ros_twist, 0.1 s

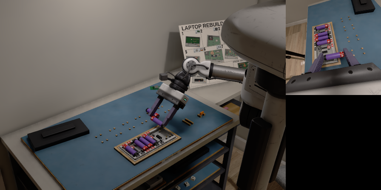R 619 72 68, -11 68 -72, 98 17 1, 64. Camera -206 634 732, 75 -45 -50, -51 -86 1

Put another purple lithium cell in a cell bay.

twist: {linear: {x: -0.139, y: 0.118, z: -0.009}, angular: {x: 0.00, y: 0.00, z: 0.00}}
gripper: {position: 0.055}
